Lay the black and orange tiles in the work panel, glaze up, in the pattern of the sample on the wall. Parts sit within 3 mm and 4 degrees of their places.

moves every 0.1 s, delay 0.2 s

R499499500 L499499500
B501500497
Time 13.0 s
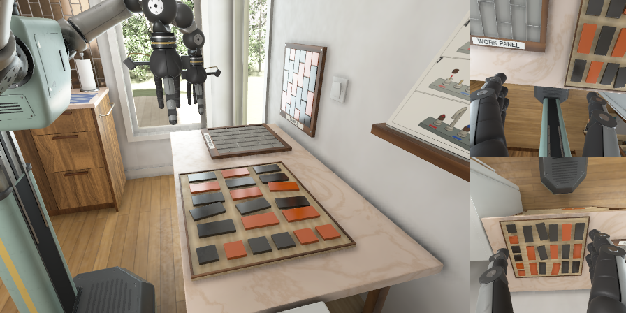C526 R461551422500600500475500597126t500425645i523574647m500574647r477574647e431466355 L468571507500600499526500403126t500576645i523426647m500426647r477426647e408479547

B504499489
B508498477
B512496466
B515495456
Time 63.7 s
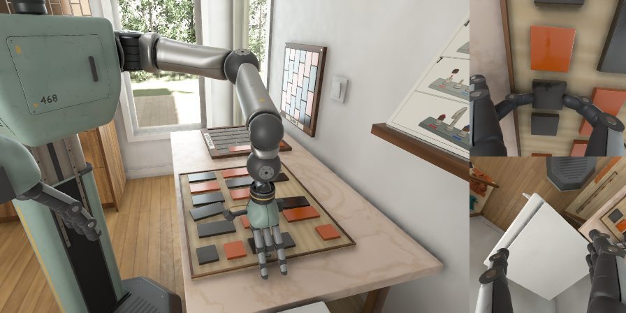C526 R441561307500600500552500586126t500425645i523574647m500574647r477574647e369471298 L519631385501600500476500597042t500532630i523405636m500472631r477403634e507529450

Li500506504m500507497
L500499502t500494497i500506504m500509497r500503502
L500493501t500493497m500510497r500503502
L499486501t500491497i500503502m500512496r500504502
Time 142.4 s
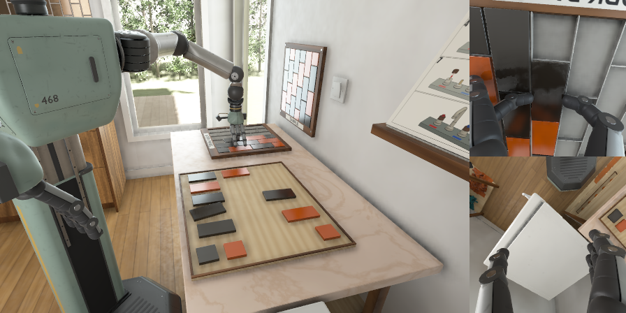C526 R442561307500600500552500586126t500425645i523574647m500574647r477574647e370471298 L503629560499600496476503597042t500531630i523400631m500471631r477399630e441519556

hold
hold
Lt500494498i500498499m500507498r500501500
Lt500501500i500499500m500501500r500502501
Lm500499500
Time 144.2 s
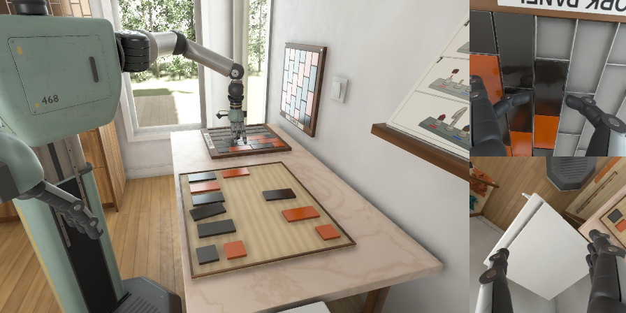C526 R442561307500600500552500586126t500425645i523574647m500574647r477574647e370471298 L504623558499600496476503597052t500536630i523400631m500466632r477401633e440517556

L516494456500500499500t500498499r500496496
L518498451501500498500i500497497
L518499450
L518498449500500499500
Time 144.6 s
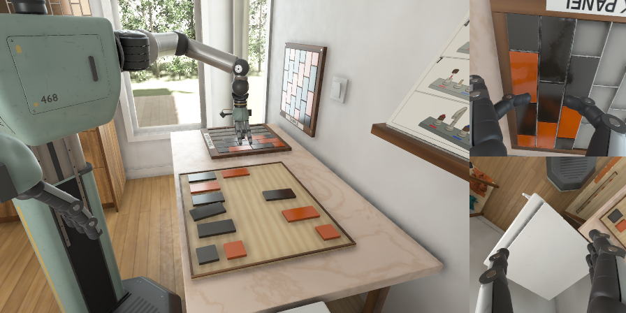C526 R442561307500600500552500586126t500425645i523574647m500574647r477574647e370471298 L510620541500600497476503597048t500534629i523400632m500468631r477401632e445519555

L517498450500500499500i500496497
L518499449501500498500
L518499449i500497497
L518499450500500498500i500499499
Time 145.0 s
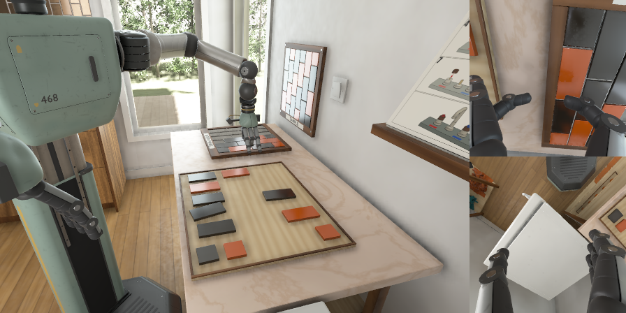C526 R442561307500600500552500586126t500425645i523574647m500574647r477574647e370471298 L519620519502600498476502597047t500533629i523398630m500468631r477401632e458520551

L517499450
L517499450500500499500
L518498450501500498500
L518498449e538502470
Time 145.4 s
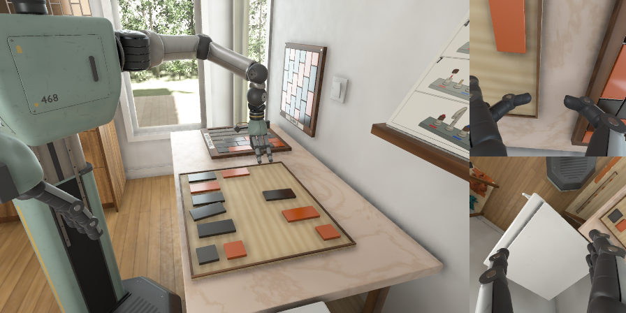C526 R442561307500600500552500586126t500425645i523574647m500574647r477574647e370471298 L527620497503600499476502597047t500533629i523397629m500468631r477401632e473522542

L518499448e537500466
L519498450500500498500
L517499451
L518498449501500498500
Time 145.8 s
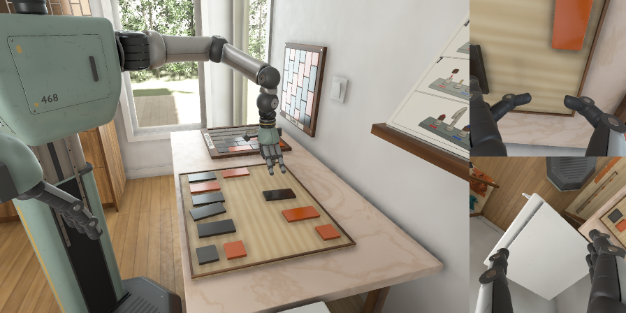C526 R442561307500600500552500586126t500425645i523574647m500574647r477574647e370471298 L536620476505600500476501597047t500533629i523397629m500468631r477401632e489523528

L517499450
L517499450
L518499449500500498500
L518499449
